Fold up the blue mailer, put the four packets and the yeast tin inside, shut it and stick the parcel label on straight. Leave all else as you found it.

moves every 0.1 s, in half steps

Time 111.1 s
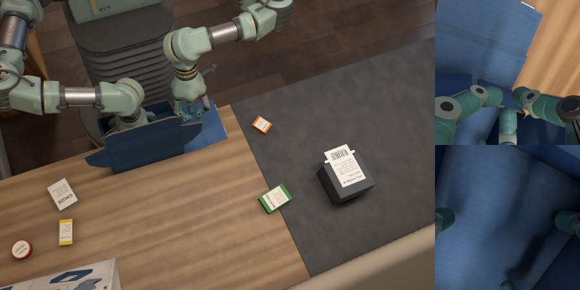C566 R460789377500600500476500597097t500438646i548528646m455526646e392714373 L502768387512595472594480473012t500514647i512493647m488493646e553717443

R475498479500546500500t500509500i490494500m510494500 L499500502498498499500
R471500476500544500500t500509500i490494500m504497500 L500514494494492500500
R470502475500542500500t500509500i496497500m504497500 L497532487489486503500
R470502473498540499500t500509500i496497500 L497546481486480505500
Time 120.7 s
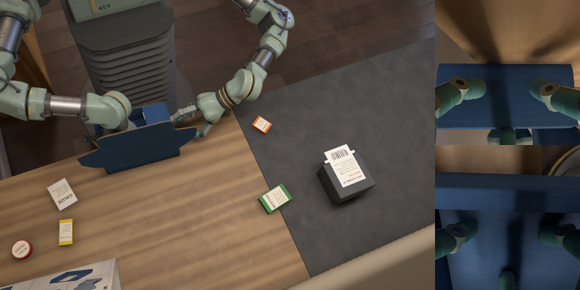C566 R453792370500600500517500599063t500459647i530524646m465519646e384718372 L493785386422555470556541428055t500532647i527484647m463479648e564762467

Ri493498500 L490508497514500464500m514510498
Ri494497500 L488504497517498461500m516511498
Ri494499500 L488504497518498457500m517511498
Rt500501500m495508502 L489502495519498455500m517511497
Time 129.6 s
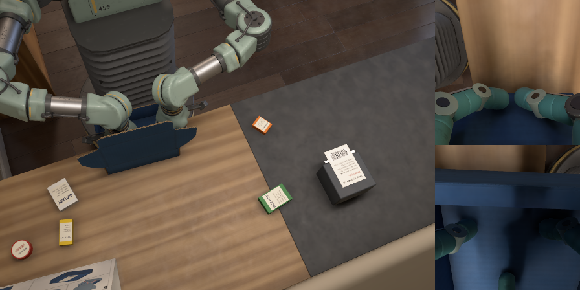C566 R453792369500600500516500599067t500459647i536521646m464520646e384718372 L488790384500600500575500434014t500516643i511499639m484491645e540725431

Ri513514502 L500440500t500507503i509491506m494497501
L499416502i506494503
Ri511513502m503497501 L499402502t500502501m498499501
Ri511512502 L494412500497500512500i502498501
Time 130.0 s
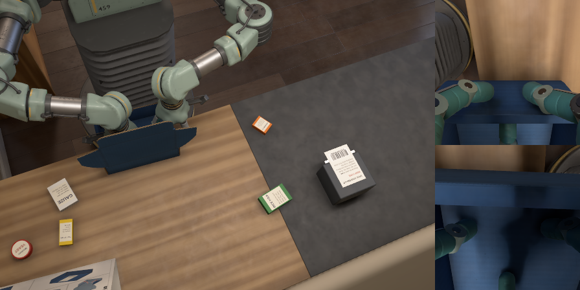C566 R453792369501600500516499599068t500459647i537523646m464520647e384718372 L488779384500600500575500434034t500525647i521488646m478487646e540719431

Rt500500501i510511502 L485438496491500531500t500501500
Ri509510502 L475466493484500552500
Rm504497500 L471484492478500564500
Ri508509503 L473494493476500570500
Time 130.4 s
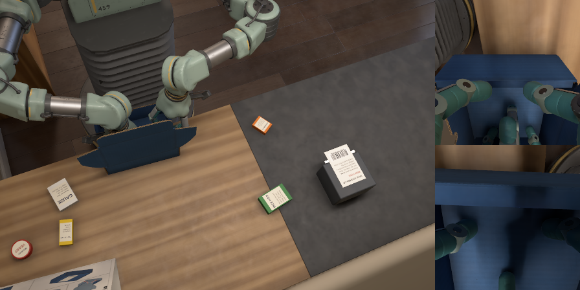C566 R453792369501600500516500599068t500459647i538523647m464520647e384718372 L485772383481598494574510433036t500526647i522487647m477487646e546721435

Rt500500499i507508503 L475498493476500572500
Rm504497500 L479504494476500572500
Rt500501499i506507502 L483508495476500570500
Rm505498500 L487512496478500566500
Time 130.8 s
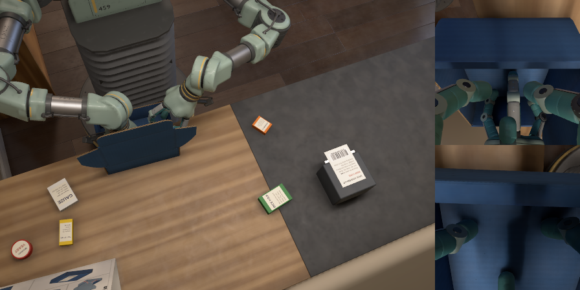C566 R453792370500600501516499599067t500460646i538522647m464519647e385718372 L480772381447583483567528431036t500526647i522487647m477487646e555739444

Ri505507502 L491514495479498561500
L493516496483498547500
Ri504506502 L497522497490498530500
Ri503506503m506499500 L496524499
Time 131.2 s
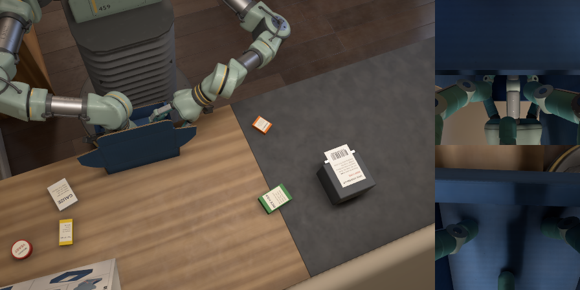C566 R453792370500600501516499599067t500460646i538522647m464519647e385718372 L479774381427564475558538428036t500526647i522487647m477487646e558755452

L498526499
Ri502505503 L498524499
Rt500499501 L498524499
Ri501505502 L498522499500500500500i504502500
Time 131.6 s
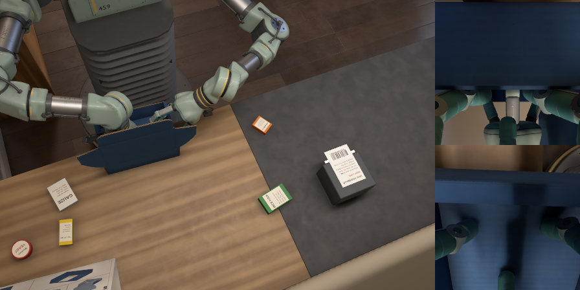C566 R453792370500600501516499599066t500460646i537521647m465519647e385718372 L479776381426562474557539428034t500525646i519485646m477487646e558757453

hold
Ri501505502m505500500 L498520501t500502501
Ri501504502m505501500 Li506503501
Ri500504502 Lt500503501i507503501
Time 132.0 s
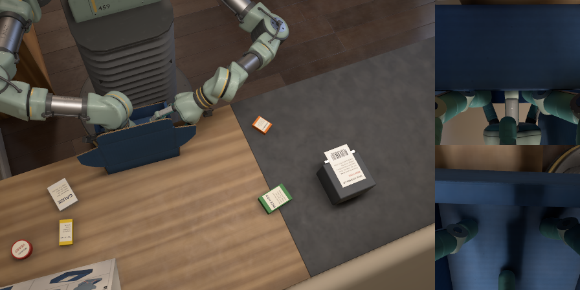C566 R453792370500600501516499599065t500460647i537522647m466519647e385718372 L479776380426562474557538428034t500524646i518484646m477487646e558757453

Li508504502
Rt500500499i499503501 Lt500504501i509504502
R495512505t500491500i507507501m496506500 L499504502t500513500i517500501m493496500
R497484510t500480499i516512500m486511500 L503480503t500524500i527495500m486491500
R506470522498484499500t500469498i527519498m475518499 L520456510t500528499i532493499m486491500
R519470543498456499500t500459495i538524495m465523497 L545438525t500525499i532493498m490494500
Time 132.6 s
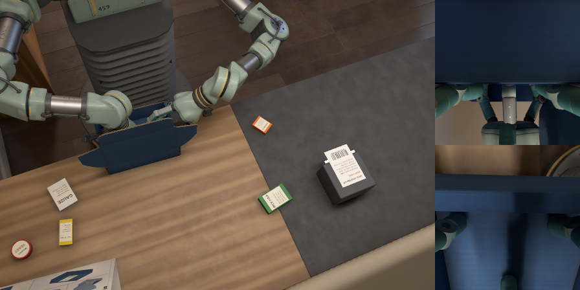C566 R453792370499600501516499599096t500442646i548531648m456528647e385717372 L479775380426562475557539428066t500544646i535480646m466481647e558756453

R535478561499432498500t500469497i528515495m469517497 L566426539501500498500t500506500i520496498
R545492569498418499500t500483498i517507496m478510496 L580424549502500492500t500498501i499498500m501501500
R548504561500428500500t500489498i513507496m490503498 L589434552505502483500t500482499i474509498m517510496
R544510543500448500500t500489495i513509494m498500499 L596446549510502472500t500471494i457519490m532519487
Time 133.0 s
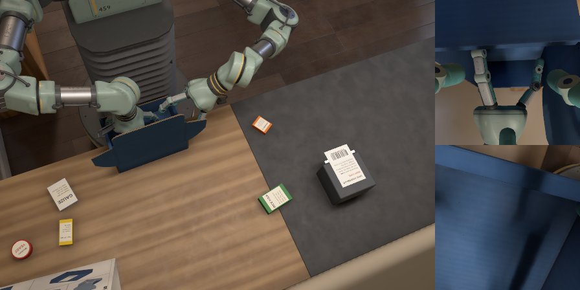C566 R459789379500600500480500598142t500417646i570539646m424544643e391714373 L490764386428564475559538429074t500547646i544478645m466481646e564749459

R537510525t500489494i511509494 L599460548513502462500t500464489i453523481m538522480
R531506507501486498500i509508494 L599472546517500453500t500507502i508493503m485491504
R538502492501492498500t500495497i507508495 L597482546519500447500i524485509
R551500479501494498500t500499499i505506496 L596488543520500443500
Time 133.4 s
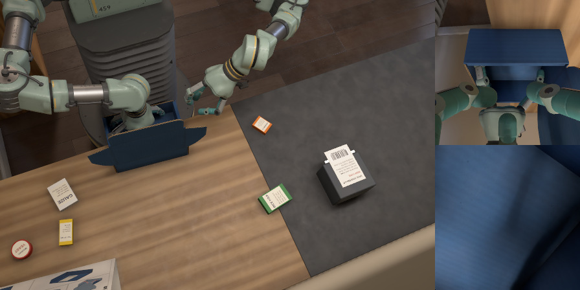C566 R464791381500600500468500595142t500409641i579545642m425544643e396715373 L505760393443580481565530431045t500535646i525485644m476486644e569735464

R571498470500494500500t500502501i503504497 L594492543520500441500m486492502
R585498461500492500500t500502501i501502498m499500500 L595494541520500441500
R592498459500492500500i497498502 L592494542520500441500
R590498459500492500500t500504502i489493506m505497502 L590496541520500443500
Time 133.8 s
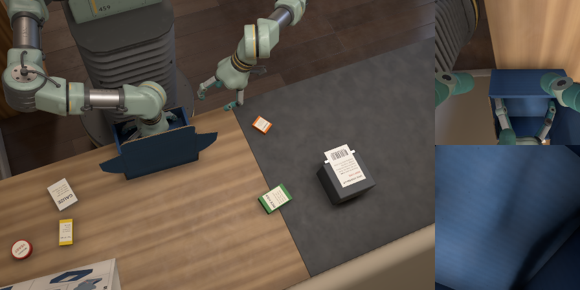C566 R476791376500600501464499593142t500412642i581548640m424544643e407716375 L520760399468594490572517433071t500543647i538478647m462478647e569723466

R579498464498494499500t500510504i481488509m513492505 L583496537517500445500
R559498473498494499500t500515506i476485509m520488507 L575496535516500450500
R540498482t500511504i485491505m514492505 L559496527513500460500
Rt500490497i511506495m489507496 L536494518509500474500
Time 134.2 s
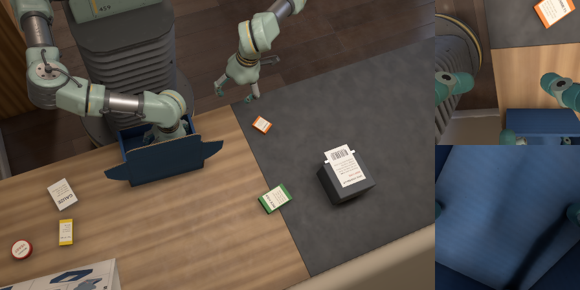C566 R487791371499600500461499592125t500426648i559534650m440534649e418717378 L534760405494600498575503434072t500544647i538478646m462478647e569713468

hold
hold
Rt500497498
Rt500496498m494505496 L498498501
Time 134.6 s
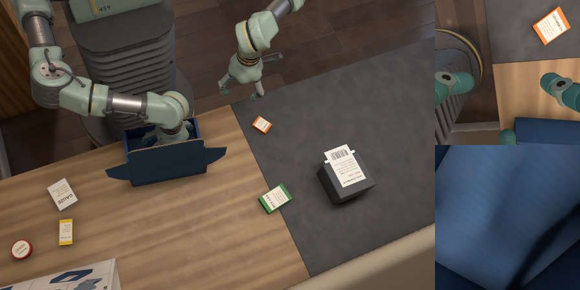C566 R488791371499600500461500592142t500415645i575543644m428540646e419718378 L536760406500600500575500434072t500544647i538478647m462478647e568711468

Rm493506496
Rt500495497m493507495
Rm492508495
Rt500494496m492508494 L496500501
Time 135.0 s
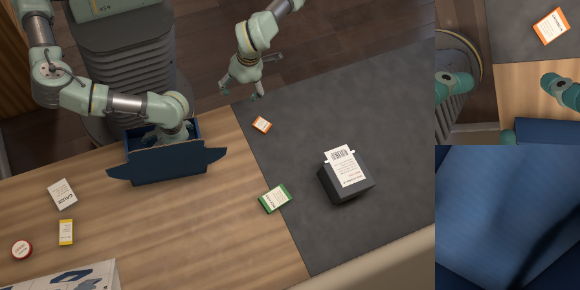C566 R488791371499600500461500592142t500416644i575543643m427540645e419717378 L536760406500600500575500434072t500544647i538478647m462478647e568711468

Rt500493496m492509494
Rt500492496m491509494
Rt500493497m491510494 L496498501
Rt500494498m491510494
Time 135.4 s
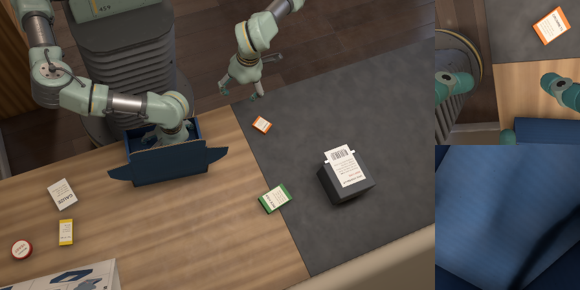C566 R488791371499600500461500592142t500416643i575543643m426540645e419718378 L536760406500600500575500434072t500544647i538478647m462478647e568711467

Rt500495498m491511493
Rt500496499m490511493
Rt500496499m490512493
Rt500503503i499499502m498505499 L498498501500502500500t500504500i504498500m496498500
R498496501t500509502i492495503m509496502 L505500495500518500500t500509500i508496500m492496500
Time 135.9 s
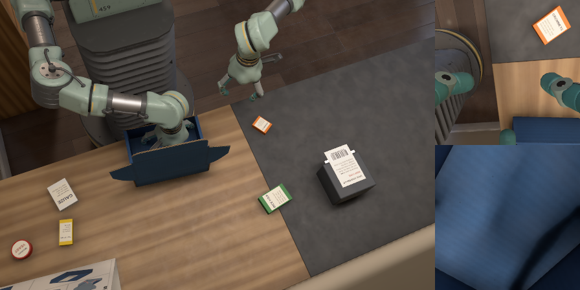C566 R488791371500600500461500592142t500418645i575544643m423544643e419717378 L536760406500600500575500434072t500544647i538478647m462478647e568711467

R498488501t500509501i491495503m513492503 L513502489500536500500i507496500m493496500
R498466501t500508500i490494502 L522504481500556500500
R498438501t500507500i489494501m509494501 L529506479500572500500
R498408501t500507500i489494500m511494500 L532508476498582499500
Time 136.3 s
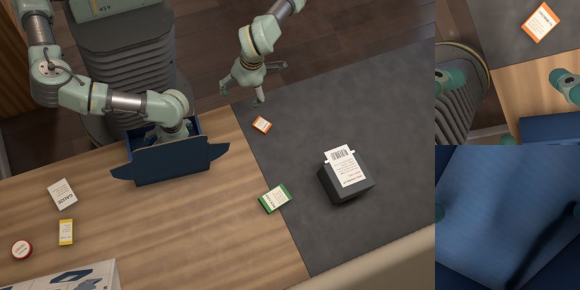C566 R488788371500600500461500592129t500429647i564537647m436536646e419715378 L539761403500600500558501419088t500552647i545474647m455474647e568711467

R492390500500502500500i490494500m511494500 L534508474498586499500
R468392497500512500500t500504500i490494500m510494500 L535508472498586499500
R436408493500524500500t500505500i490494500m511494500 L535508472500588500500
R396440486500540500500t500506500i490494500m511494500 L535510472500588500500
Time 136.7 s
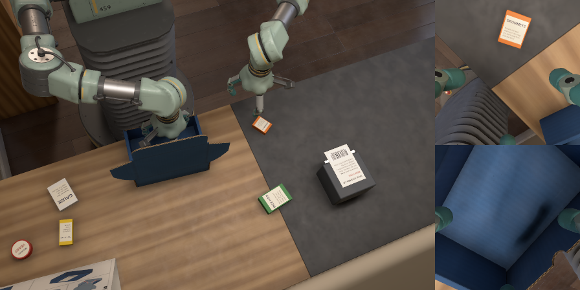C566 R487774370500600500463500593108t500435647i553530647m448530646e415706379 L544763400500600500524500403088t500552647i545474647m455474647e567710466

R367468480500552500500t500508500i490494500m511494500 L532510474500588500500
R350488473500560500500t500508500i491495500m504497500 L534510474499588498500
R344496463500564500500t500509500i496498500m504497500 L534508474498588499500
R348500450502564501500t500509500i496498500m503498500 L537508473498588499500
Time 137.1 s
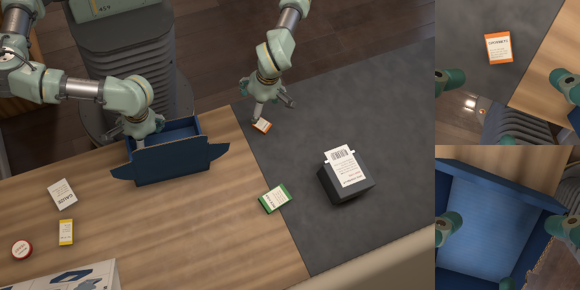C566 R465769366500600500492500600084t500446647i541524647m458524647e396703376 L549765395500600500473500404088t500552647i545474647m455474647e566709464

R354502435502564501500t500509500i498499500 L537508473498588499500
R359502424502564501500t500504500i490494499m510495499 L537510473498588499500
R363502417500564500500t500518496i474485492m526485492 L537510473499588498500
R364502413500564500500t500505499i495497499m505497499 L536510475501588498500
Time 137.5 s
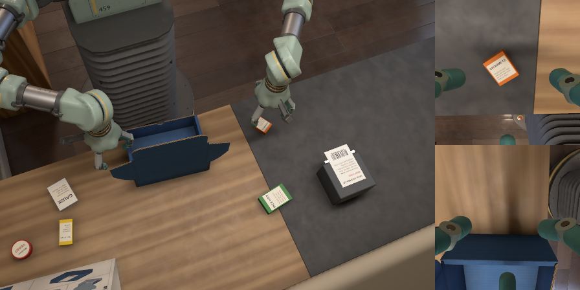C566 R444770356500600501525499597061t500456646i531518645m469518645e377704376 L555767391500600500434500425088t500552647i545474647m455474647e564709461

R365502411499564502500t500499500i508505501m492505501 L536508475501588498500
R368502408499564502500m485509504 L536508475500588500500
R371502404499564502500 L534508474500588500500
R380502394500564500500 L536510475498586499500
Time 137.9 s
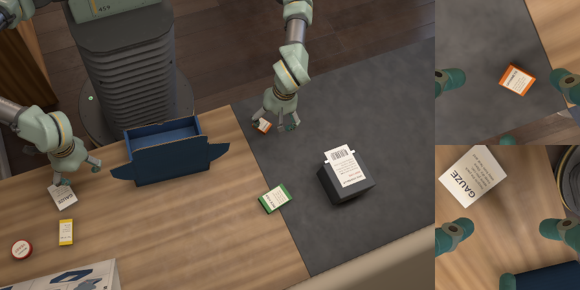C566 R425770342500600501555499584071t500456646i537522646m463522647e364707377 L561768387500600500408500461088t500552647i545474647m455474647e562709458

R390502387500564500500 L536510475498586499500
R404502382500562500500 L536510475498584499500
R415500385498558501500 L534510476500580500500
R429500395498552501500 L529508479500572500500
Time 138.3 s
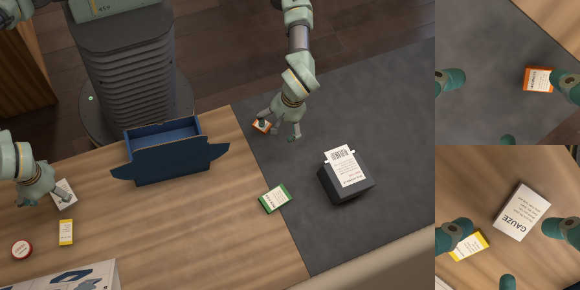C566 R409771324501600501579499562073t500455646i538522646m462522647e362709377 L566770382500600500400500503088t500552647i545474647m455474647e559709453

R440500409498544501500 L526506482500562500500
R461498437498530501500 L517502490500542500500
R476498466
hold
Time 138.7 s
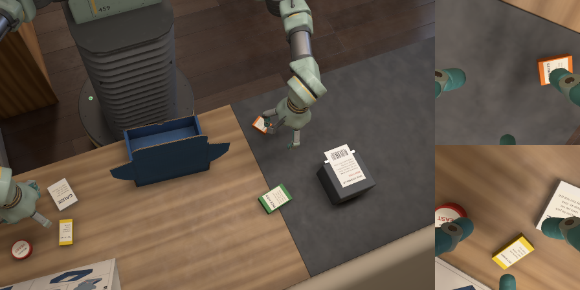C566 R402771313500600501589499546073t500455646i538522646m462522647e368711375 L569771380500600500404499530088t500552647i545474647m455474647e557710450

hold
hold
hold
R499498502500500500500
hold
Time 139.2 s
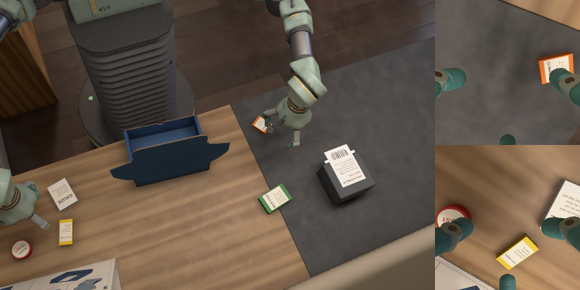C566 R402771312500600500589500545073t500455646i538522646m462522647e368711375 L570771380500600500405500531088t500552647i545474647m455474647e557710450

L501498504
hold
R501496504
hold
hold
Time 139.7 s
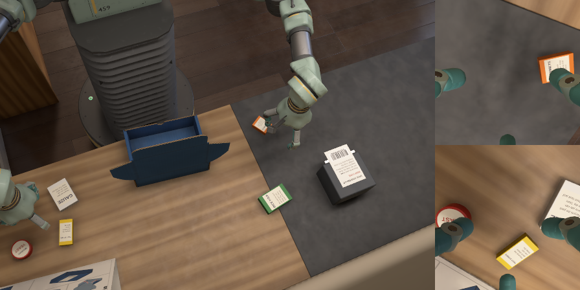C566 R402771312500600500589500545073t500455646i538522646m462522647e369711375 L570771380500600500405500531088t500552647i545474647m455474647e557710450

B503501498
B511503492
B522506484
L502502499500502500500 B534509476
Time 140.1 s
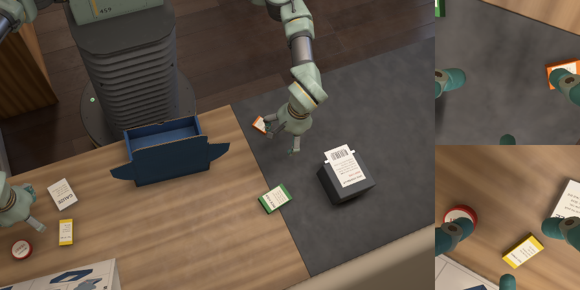C566 R400770309500600500591500542073t500455646i538522646m462522647e369712373 L570770373500600500406500533088t500552647i545474647m455474647e558711444

B542511470
B546511467
B545511468
L497492507 B540510471
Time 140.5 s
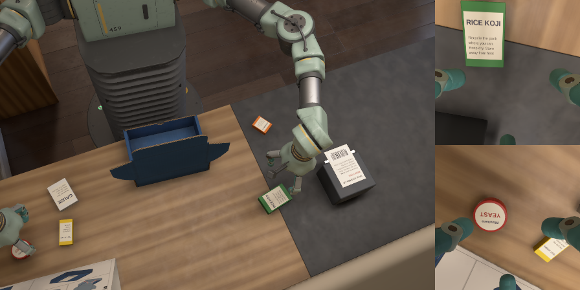C566 R396772297500600501594500534073t500455646i538522646m462522647e370712365 L570772345500600501409499542088t500552647i545474647m455474647e564711420

B531508477
B519505486
hold
hold
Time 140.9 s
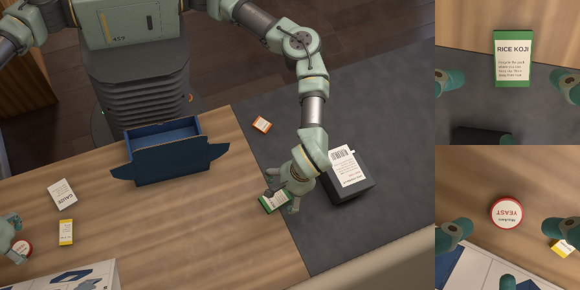C566 R393771293500600500595500531073t500455646i538522646m462522647e368711361 L569772335500600500411500545089t500552647i545474647m455474647e567710407

L497494508
hold
hold
hold
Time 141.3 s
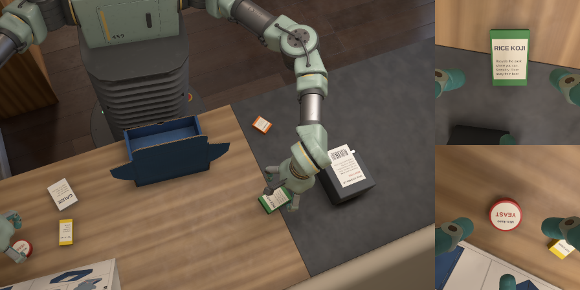C566 R392771294500600500595500531073t500455646i538522646m462522647e369711361 L569771336500600500411500545089t500552647i545474647m455474647e567710407

hold
R499496506
hold
hold
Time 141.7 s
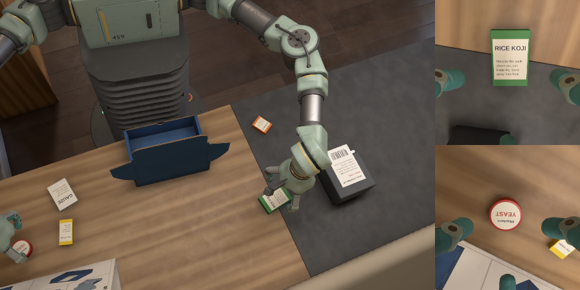C566 R393771293500600500595500531073t500455646i538522646m462522647e369711361 L569771336500600500411500545089t500552647i545474647m455474647e567710407

hold
hold
hold
hold
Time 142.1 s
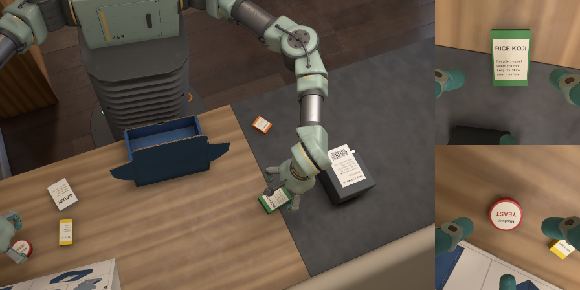C566 R393771293500600500595500531073t500455646i538522646m462522647e369711361 L569771336500600500411500545089t500552647i545474647m455474647e567710407

R502534502 L495534505
R502570500 L493570509
R502600500 L491600509
R502606500 L493606507
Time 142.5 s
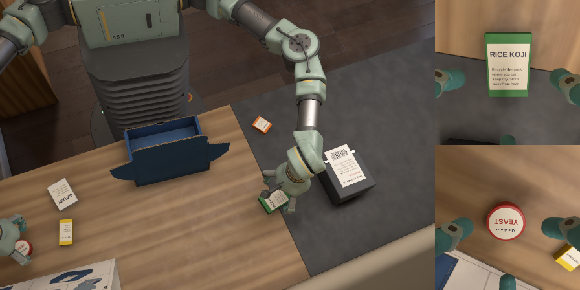C566 R393781293500600500595500531073t500455646i538522646m462522647e369716360 L568781336500600500411500545089t500552647i545474647m455474647e568714407

R502590502 L495590505
R500570504 L495570505
R499544506 L497544506
hold
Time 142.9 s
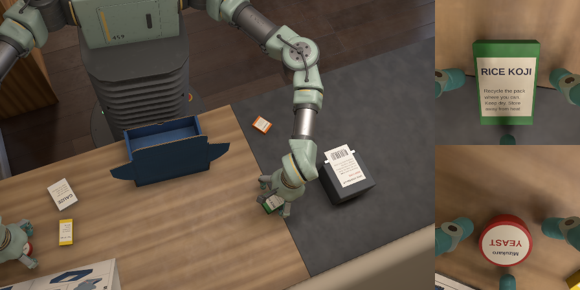C566 R393792293500600501595500531073t500455646i538522646m462522647e369723359 L568792337500600500411500545089t500552647i545474647m455474647e570721407

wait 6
R502496504
hold
hold
hold
Rt500504500i497498500m504498500 Lt500496500i496502500m504502500
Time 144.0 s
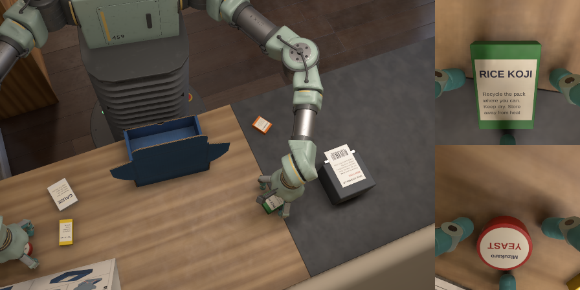C566 R393792293500600500595500531073t500455646i538522646m462522647e368723359 L568792337500600500411500545089t500552647i545474647m455474647e570722407

Rt500512500i490494500m510494500 Lt500488500i490506500m511506500
Rm510494500 Lt500488500i490506500
Rt500512500i490494500m510494500 Lt500489500i490506500m510506500
Rt500502500i497498500m504498499 Lt500496499i495503499m505503499
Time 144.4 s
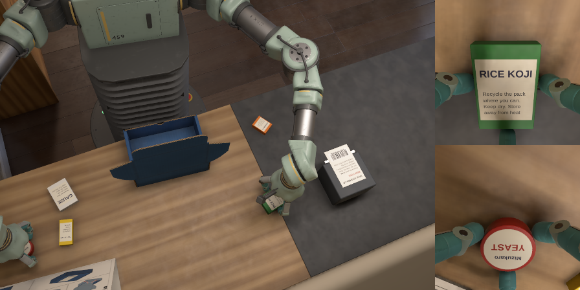C566 R393792293500600500595500531051t500467646i529517646m471517647e368723359 L568792337500600500411500545066t500540647i536479647m465480647e570722407

Rt500507498i491495497m509495497 Lt500490498i488507497m512507497
Rt500512496i484491494m515491494 Lt500485496i481511494m518510494
Rt500515494i481489492m518490492 Lt500484496i481512494m517510494
R500496504t500514495 Lt500486496i483512494m514508495
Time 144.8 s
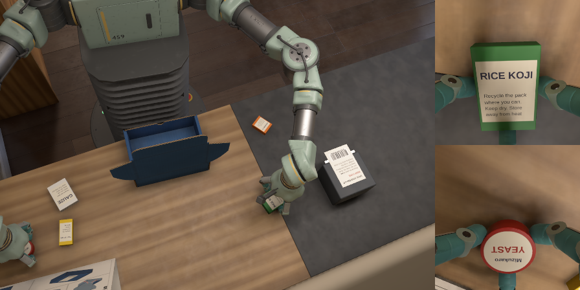C566 R393792293500600500595500531045t500469646i527516646m474515646e368723359 L568792337500600500411500545056t500537646i532480646m471483645e570722407

R500488502498502500500i483490493 L500490502t500488497i486511496m511506497
R500476502 L500476502t500490498i489510497m509505498
R500440502i483489493 L500440502t500491498i490509497m507504498
R500404504 L500404504t500492498i491508497m506504498
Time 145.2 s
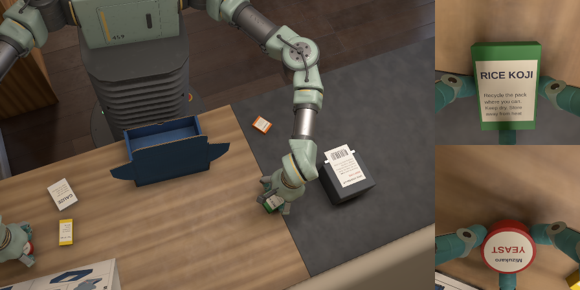C566 R393790293500600500595500530045t500470646i527516646m474515646e368722359 L568790336500600500411500545057t500538646i533481646m471483645e570721407

R500372504 L500374504t500493498i492508497
R499362506 L500362504i492508498m505503499
R499392506 L500392504
Lt500491498i491508497m506504498
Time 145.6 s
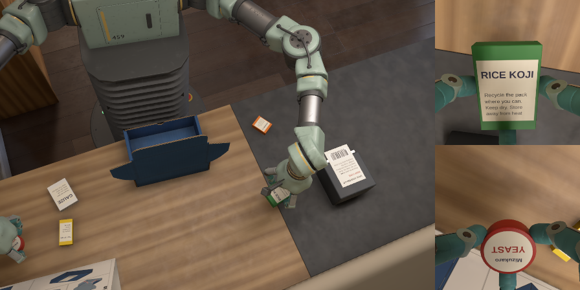C566 R393772293500600499595500530045t500470646i527516646m474515646e369712361 L568772336500600500411500545057t500538646i533481646m471483646e568710408

Lt500490498i490509497m507504498
L500490502
hold
hold
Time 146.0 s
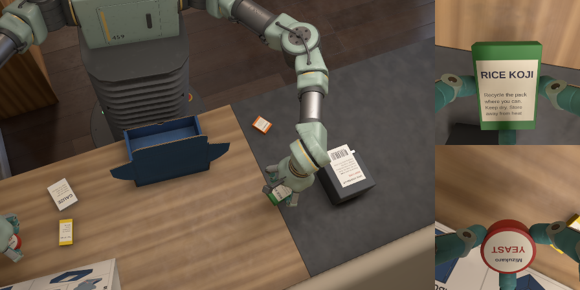C566 R393769293500600500595500530045t500470646i527516646m474515646e370710361 L568769336500600500411500545057t500538646i533481646m471483645e567709408

hold
R500496504
R503496508 L496496520t500492498i492509497m505504498
R506496517 L488498549500502500500
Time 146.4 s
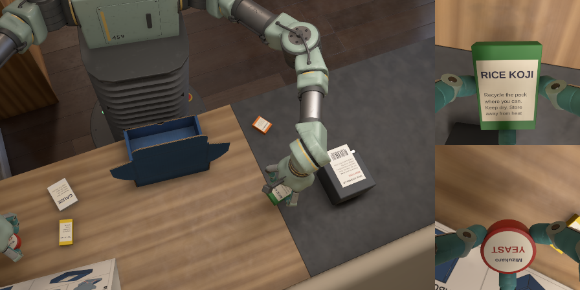C566 R393768293500600499595500530045t500470646i527516646m474515646e370710361 L568769336500600500411500545057t500538646i533481646m471483645e567708408

R513496528 L480496584500504500500
R515494540i482490493m516490494 L472496617500508500500
R520492549 L467494637500510500500t500490498i490509497m506505499
R522492553 L466496649500510500500t500489497m507505498
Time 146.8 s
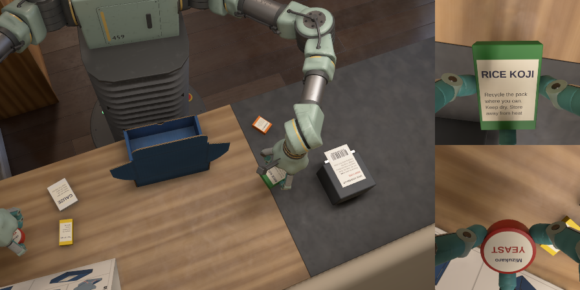C566 R395768296500600500595500530045t500470646i527516646m474515646e366709363 L565769348500600500412500547057t500538646i533482646m471483645e577707421

R522494553 L460496650500510500500i489510496
R522496551 L452496647500510502500i490510497
R522496551 L437496639500510502500t500490498m506505498
R522494551 L416496625502510502500
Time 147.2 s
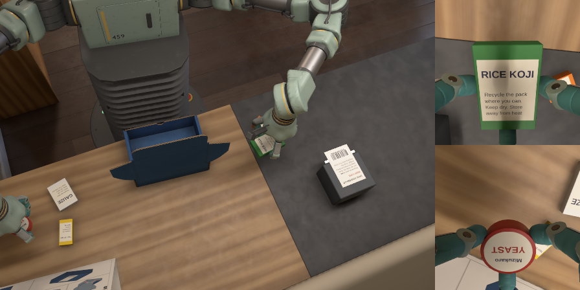C566 R398768305500600499595500530045t500470646i527516646m474515646e361708365 L558768372500600499415501552057t500538646i533482646m471484645e586707437

R522494553 L394496606502510500500
R522494553500502500500 L375494584502512500500
R522496553 L363494566502512500500t500491498i491509497m505504498
R522496551 L355494553502512500500
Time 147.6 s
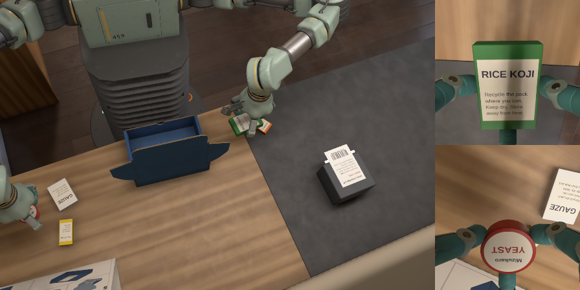C566 R401767311500600499595501530045t500470646i527516646m474515646e357708367 L544768385501600499417501556057t500538646i533482646m471484645e587706439

R520496551 L352496545502510502500m504504499
R522494551 L351496532502510502500t500490497
R522494553 L351496512500510502500m505504498
R522494553 L355496484500512502500
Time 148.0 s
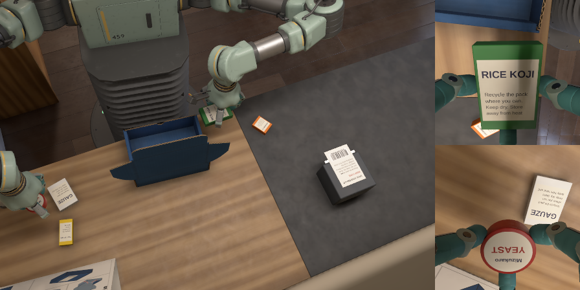C566 R405767319500600499596501530045t500470646i527516646m474515646e354707369 L520768391501600500421501561057t500538646i533482646m471484645e580704426

R522494553i483488492m517491493 L360496457500512502500t500489498i490510497m506505498
R522494553 L369496430500510502500t500488497i488511496m507506498
R524494553 L377496415500510502500t500487497i487512496m508506498
R524494553500502498500 L385496403500510502500i488512496
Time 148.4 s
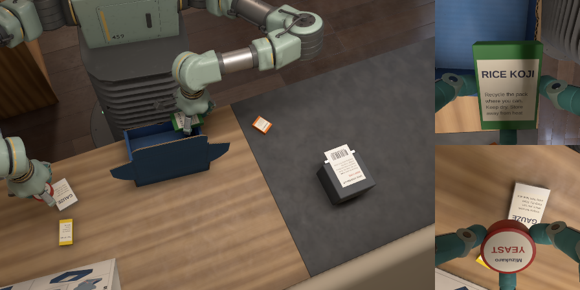C566 R408767327500600499596501530045t500470646i527516646m474515646e352707370 L500767382500600500424500566057t500539646i533482646m471484645e564702408

R524494553 L389504402500510500500t500488497i489511496
R524494553 L393518402500510500500t500489498m506505498
R524494553 L409546418498508500500t500490498i490510497m505504498
R524494553 L435578442498506502500i491510497
